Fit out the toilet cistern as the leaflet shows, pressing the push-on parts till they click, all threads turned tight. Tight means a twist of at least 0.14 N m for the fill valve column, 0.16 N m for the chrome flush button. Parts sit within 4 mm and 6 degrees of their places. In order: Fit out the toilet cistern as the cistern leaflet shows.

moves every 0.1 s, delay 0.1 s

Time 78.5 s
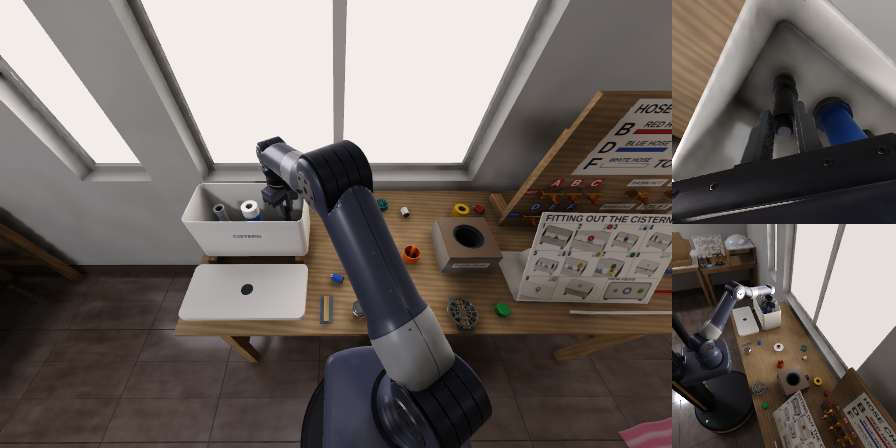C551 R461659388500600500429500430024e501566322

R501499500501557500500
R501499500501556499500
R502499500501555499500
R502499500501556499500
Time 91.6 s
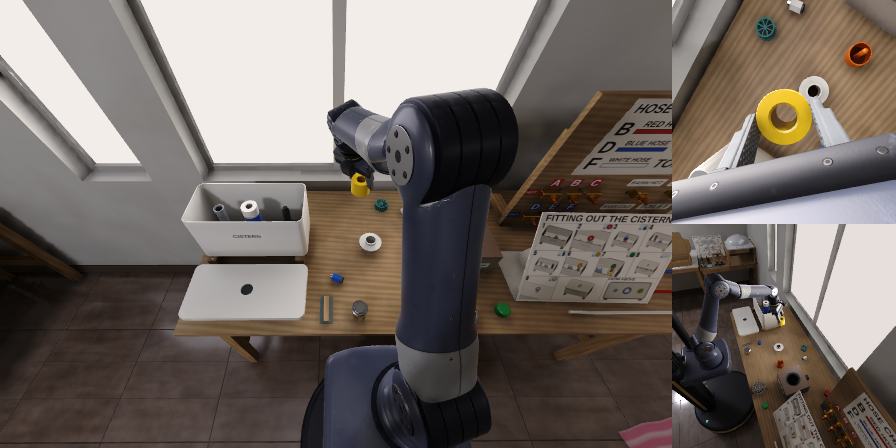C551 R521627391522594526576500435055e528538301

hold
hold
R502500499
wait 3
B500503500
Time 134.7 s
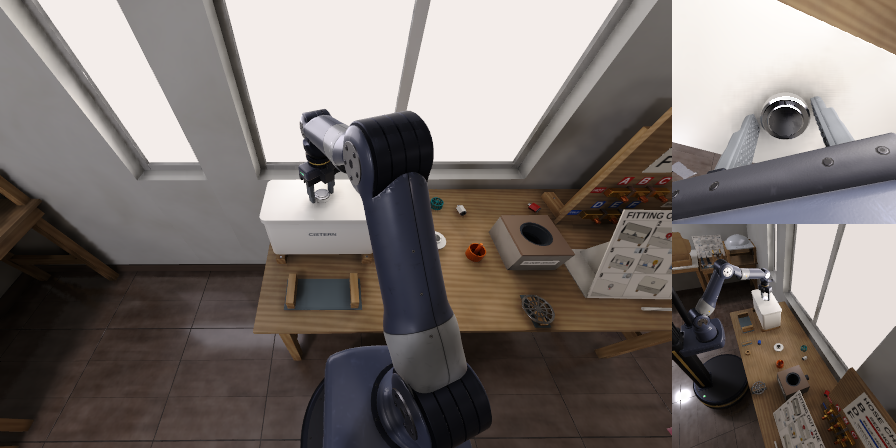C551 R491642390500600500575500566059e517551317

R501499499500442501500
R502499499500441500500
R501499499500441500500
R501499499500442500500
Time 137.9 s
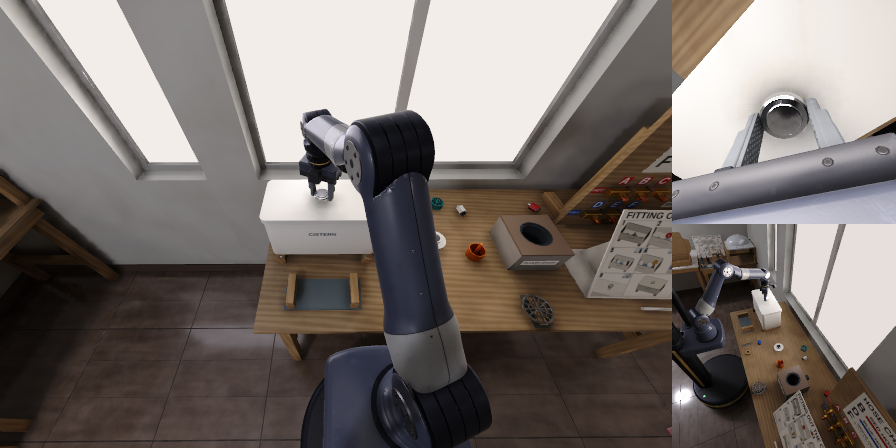C551 R491642390500600500586500450049e518551317

R500499499501559500500
R500499499501558500500
R500499499501559500500
R500499499501559500500
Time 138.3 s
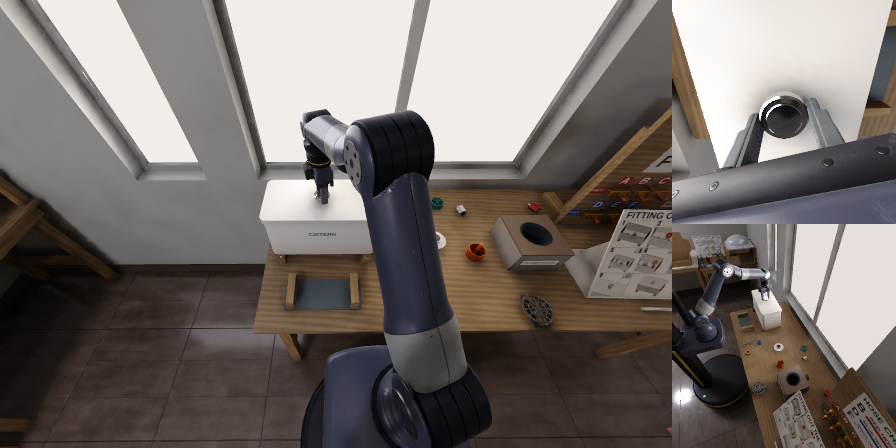C551 R491642390500600500515500401049e517551317

R500499499501559500500
R500499500501559500500
R501499500501559500500
R501499500501558499500
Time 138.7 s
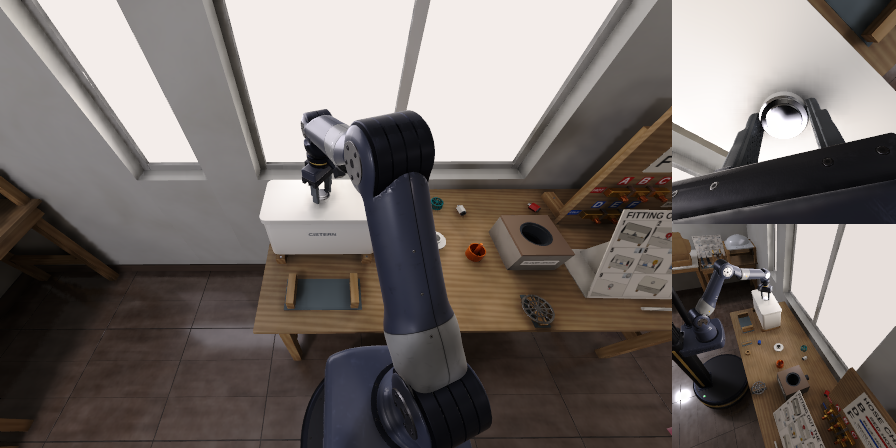C551 R491642390499600499433499426049e518551317

R501499500501558499500
R501499500501559499500
R501499500501559499500
R501499500501558498500
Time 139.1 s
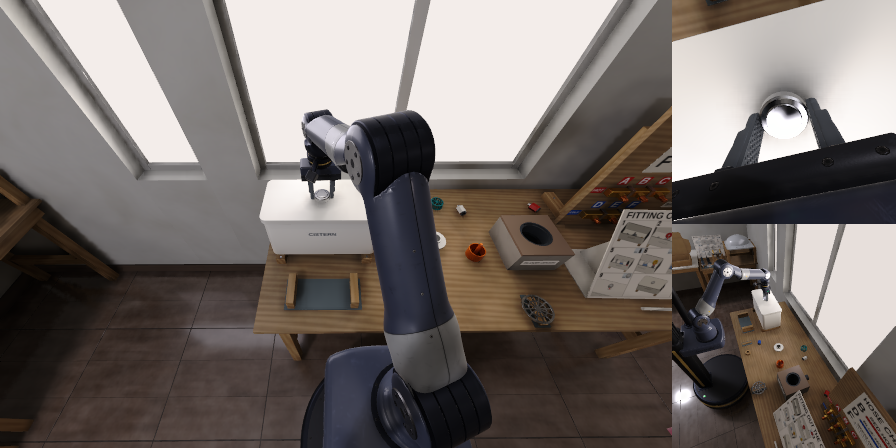C551 R491642390499600499400499505049e518551317

R501499500501559498500
R501499500500559499500
R501499499500558499500
R501499499500559499500
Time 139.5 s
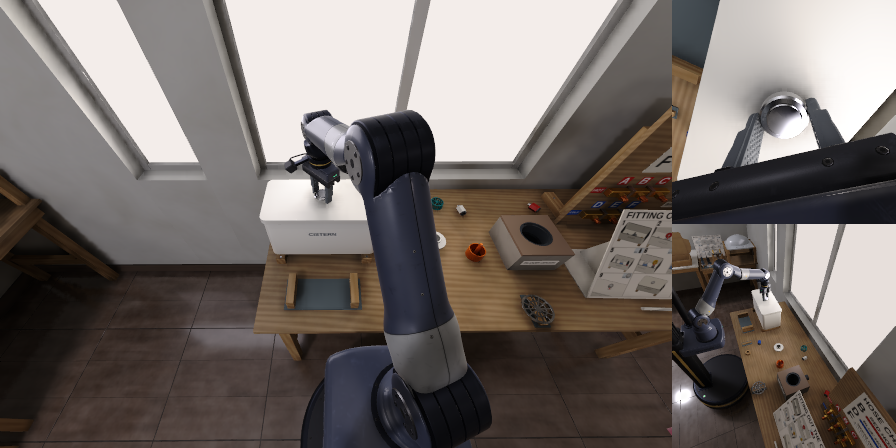C551 R491642390499600500440499580049e518551317

R501499499500559500500
R501499499500558500500
R501499499500559500500
R501499499500559500500
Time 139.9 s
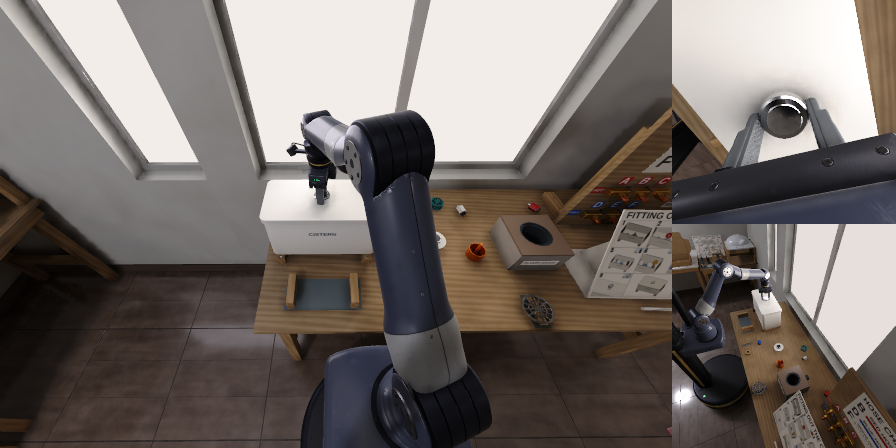C551 R491642390500600500524500597049e518551317

R501499499500556500500
R501499499500534500500
R501499499500512500500
hold
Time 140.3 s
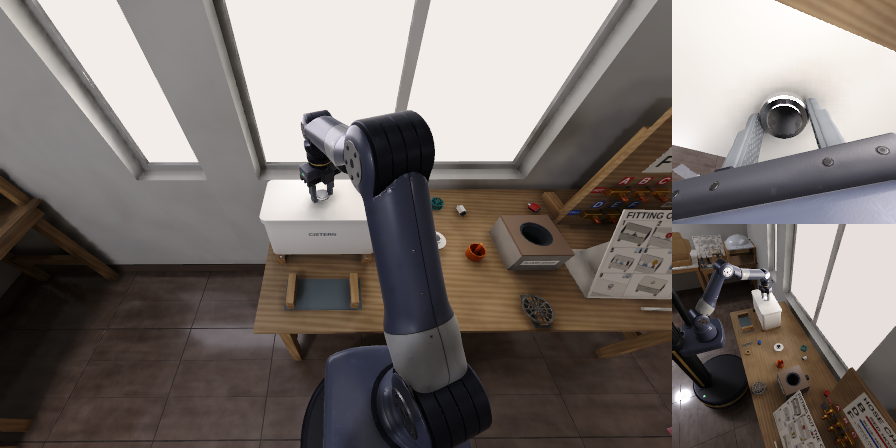C551 R491642390500600500583500556049e518551317

hold
R501499499500500500510
hold
hold
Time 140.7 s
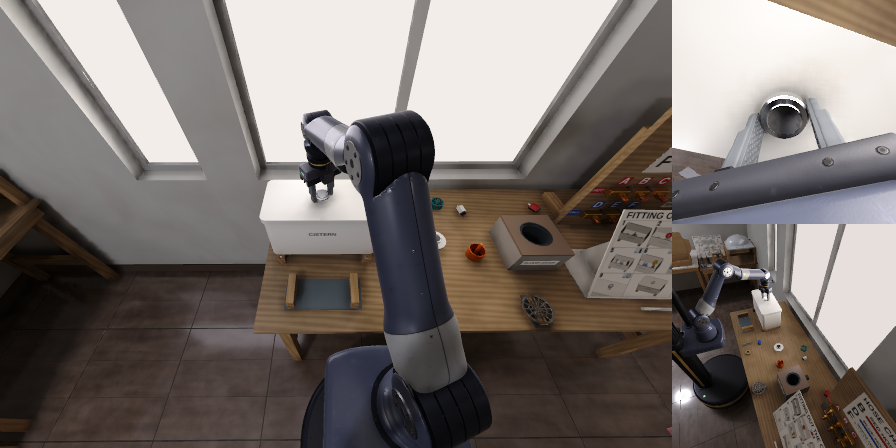C551 R491642390500600500584500554051e518551317

hold
R501499499500496500500
R501499499500476500500
R501499499500454500500
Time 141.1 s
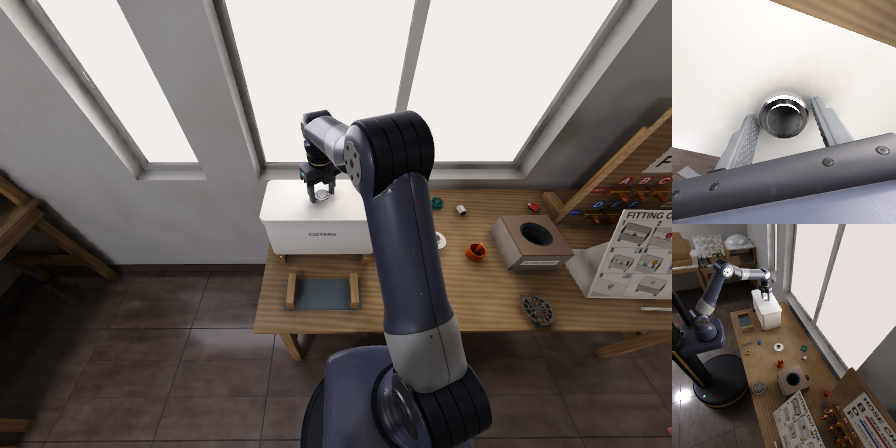C551 R491642390500600500583500556059e518551317

R501499499500443500500
R501499499500442500500
R501499499500442500500
R501499499500442500500
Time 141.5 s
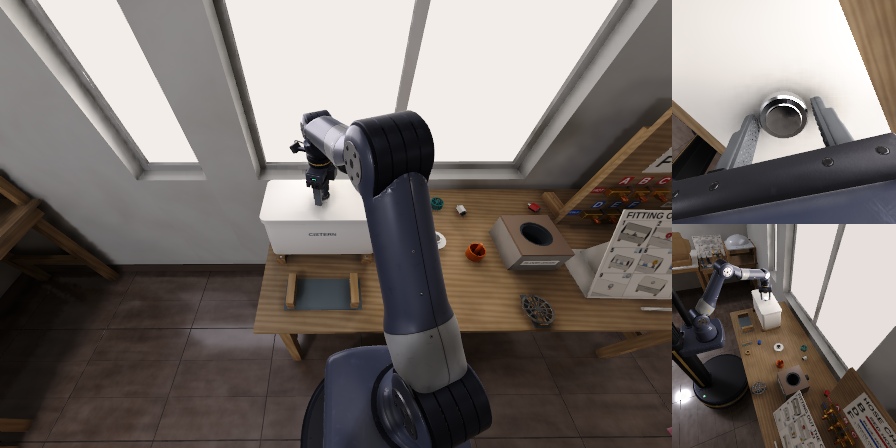C551 R491642390500600500520500598059e518551317

R501499499499441500500
R501499499499441500500
R501499499499441501500
R501499499500441501500
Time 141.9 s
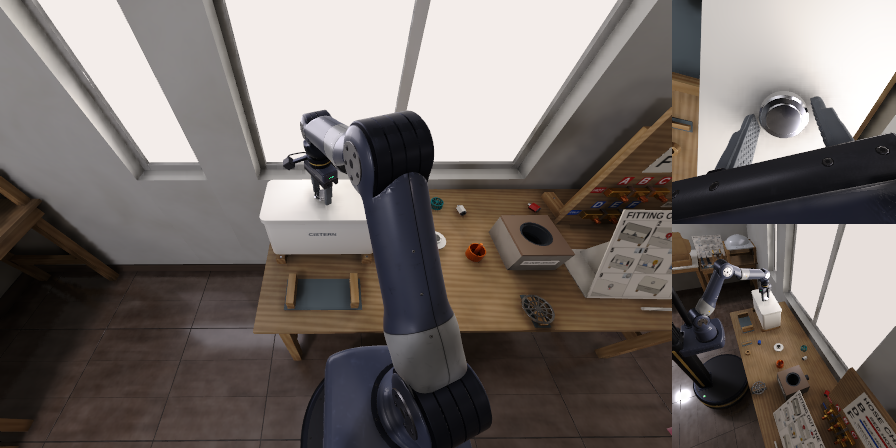C551 R491642390500600500437500577059e517551317

R501499499500441500500
R500499499500442500500
R500499499500441500500
R501499499500441500500
